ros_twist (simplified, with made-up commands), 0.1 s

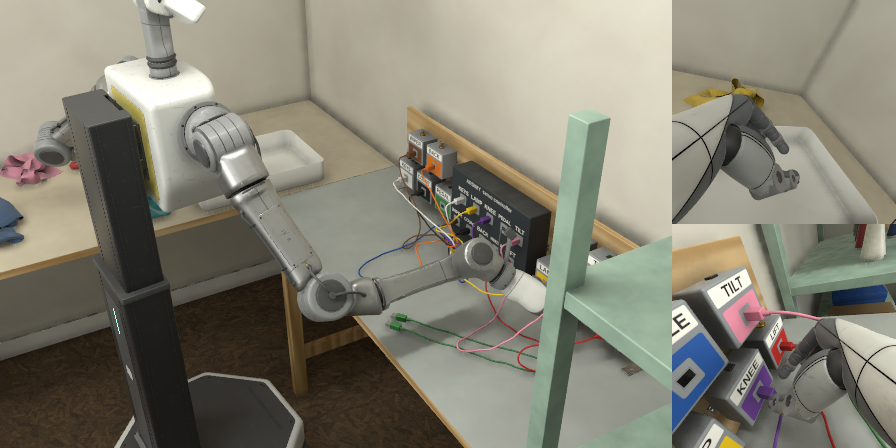R 631 -704 894, 75 -4 -66, -8 -100 -3, 13, tips 15 30 134, 17 70 135, 7 48 72, -12 45 65. L 381 420 981, 83 -22 -51, -26 -97 0, 13, tips 15 -30 134, 16 -71 135, 7 -47 80, -11 -43 71. Base. Camera -465 -1555 1916, 45 73 -52, 84 -54 -4

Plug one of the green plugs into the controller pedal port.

right_twist: {linear: {x: -0.118, y: 0.047, z: 0.065}, angular: {x: -0.02, y: 0.12, z: 0.64}}
right_gripper: {position: 0.012}
right_thumb: {thumb_x: 0.000, thumb_y: 0.000, thumb_z: 0.000}
right_index: {index_x: 0.000, index_y: 0.000, index_z: 0.000}
right_middle: {middle_x: -0.010, middle_y: 0.010, middle_z: 0.018}
right_ring: {ring_x: 0.000, ring_y: -0.005, ring_z: 0.013}
left_twist: {linear: {x: 0.000, y: 0.000, z: 0.000}, angular: {x: 0.00, y: 0.00, z: 0.00}}
left_gripper: {position: 0.013}
left_thumb: {thumb_x: 0.000, thumb_y: 0.000, thumb_z: 0.000}
left_index: {index_x: 0.000, index_y: 0.000, index_z: 0.000}
left_middle: {middle_x: 0.000, middle_y: 0.000, middle_z: 0.000}
left_ring: {ring_x: 0.000, ring_y: 0.000, ring_z: 0.000}
cmd_vel: {linear: {x: 0.000, y: 0.000}, angular: {z: 0.00}}
